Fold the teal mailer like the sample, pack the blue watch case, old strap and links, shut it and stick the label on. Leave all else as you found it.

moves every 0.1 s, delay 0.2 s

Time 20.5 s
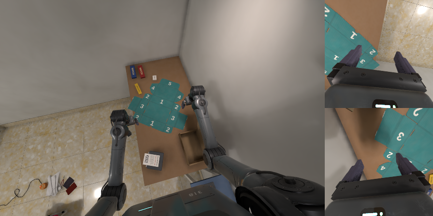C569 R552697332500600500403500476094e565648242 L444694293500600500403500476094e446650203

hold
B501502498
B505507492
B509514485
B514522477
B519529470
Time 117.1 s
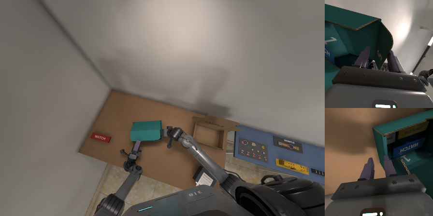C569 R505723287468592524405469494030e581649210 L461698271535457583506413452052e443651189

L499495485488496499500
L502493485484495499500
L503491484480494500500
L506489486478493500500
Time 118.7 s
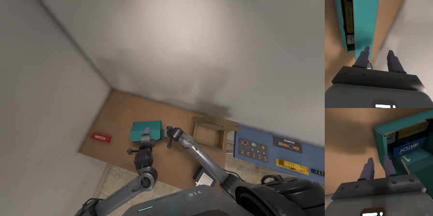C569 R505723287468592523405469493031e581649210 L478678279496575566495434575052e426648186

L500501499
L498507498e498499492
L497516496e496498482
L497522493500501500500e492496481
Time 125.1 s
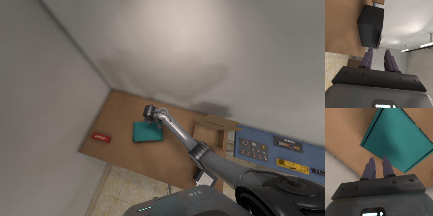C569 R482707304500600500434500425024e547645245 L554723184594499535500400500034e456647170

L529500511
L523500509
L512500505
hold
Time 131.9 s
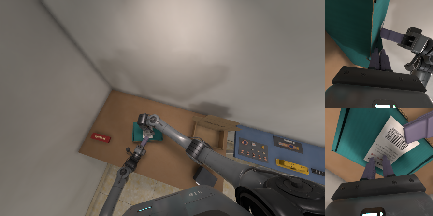C569 R471722296500600501433501425023e544643250 L470718272545515588499401517007e432644162

L512516489
R502506497 L520522497
R502507491 L517517505
R502507483 L510510507
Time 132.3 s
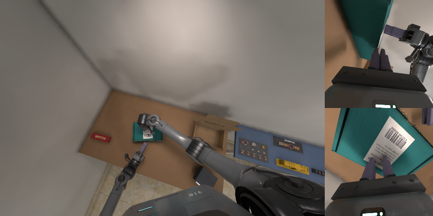C569 R471722296500600501433501425024e544642250 L471722264545515588499402517007e433643162

R503507477 L503505503
R504507474
R504507474
R504507474
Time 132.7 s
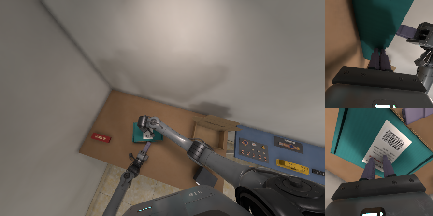C569 R471722293499600502433501426025e546644248 L475727266545515588499401517007e436646167

R504507475
R504507474
R504507475
R504507476
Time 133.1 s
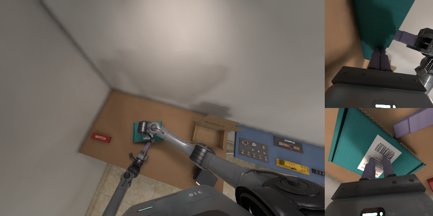C569 R472723284500600503434502425025e549646243 L475727266545515588499401517007e436646167

R504507483
L501499503
hold
hold
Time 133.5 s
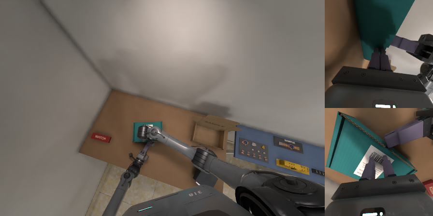C569 R472723278500600503434502425025e551647240 L475727266545515588499402517007e436646167

R504496492 L495497492
R505485492497500500540 L488493481500500500540
R505475496498501500540 L482484476499500500540e491487471
R511473497499500500540 L477472483500500500540
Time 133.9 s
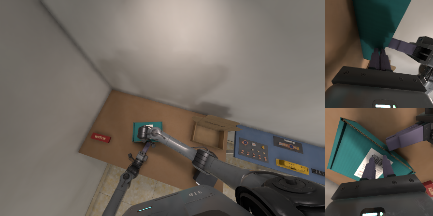C569 R473721276500600501434501425024e551648239 L474726264545515588499401517007e435645166

R520474496500500500540 L476466488501500500540
R526476494500500500536 L477463490501500500540
R527476494 L477462491500500500540
R526477494 L478464492500500500531
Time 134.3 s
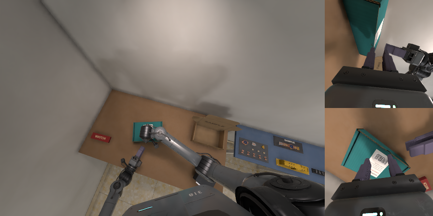C569 R479710275499600500433500426056e555649231 L464714257545515588499402517032e430638153

R516486497 L486478495
R506496499 L496493499
hold
hold
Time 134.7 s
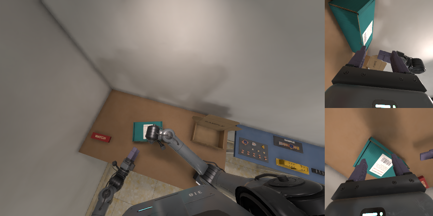C569 R488702272499600500433499425070e560650221 L457702254545516588500402518070e424630143

hold
hold
L500500500
hold
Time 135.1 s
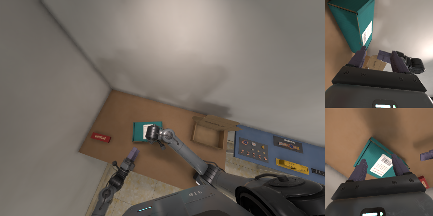C569 R488702272500600500433500425070e560650221 L457702254545515588499402517070e424630143

hold
hold
hold
hold
